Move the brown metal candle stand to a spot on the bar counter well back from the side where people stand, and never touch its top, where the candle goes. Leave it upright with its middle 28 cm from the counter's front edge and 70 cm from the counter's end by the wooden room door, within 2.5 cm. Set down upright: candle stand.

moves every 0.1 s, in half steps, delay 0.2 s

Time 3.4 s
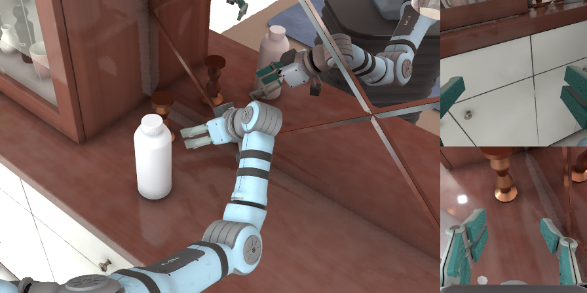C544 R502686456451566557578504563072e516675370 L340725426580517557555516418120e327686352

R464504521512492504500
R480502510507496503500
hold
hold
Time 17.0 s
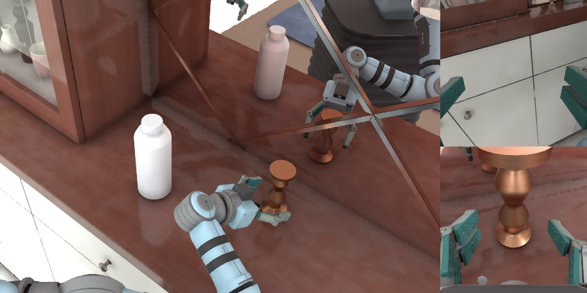C544 R540703416570547554561500421109e528691334 L340725426580516557555516418120e327686353

R446490457
R457492466
R470496476
R481498486
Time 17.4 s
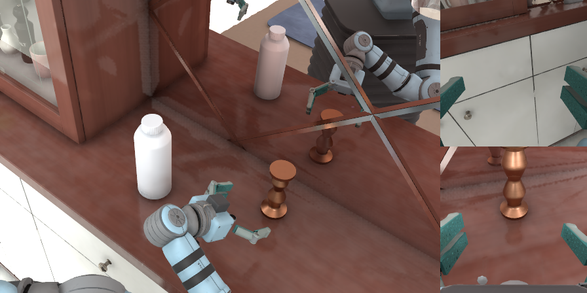C544 R528700407569547555562500421120e519701332 L340725426580516557555516418120e327686353

hold
hold
hold
hold
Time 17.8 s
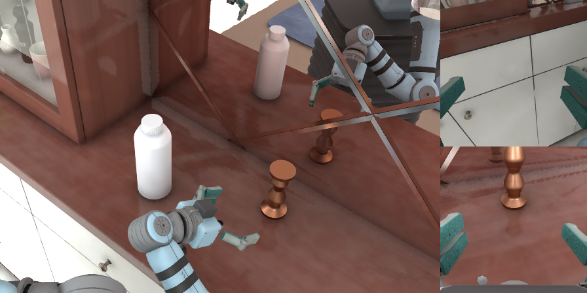C544 R524700404570547554561500421120e515704332 L340725426580516557555516418120e327685353

hold
hold
hold
hold
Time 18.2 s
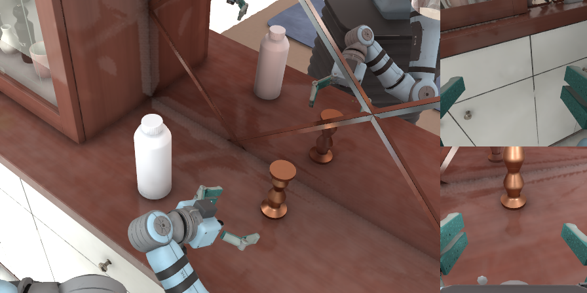C544 R524700404570547554561500421120e515704332 L340725426580516557555516418120e327685353

hold
hold
hold
hold
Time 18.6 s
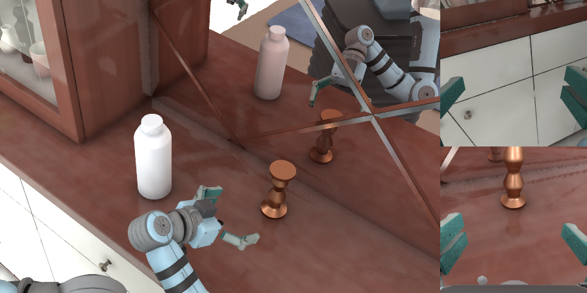C544 R524700404570547554561500421120e515704332 L340725426580516557555516418120e327685353

done
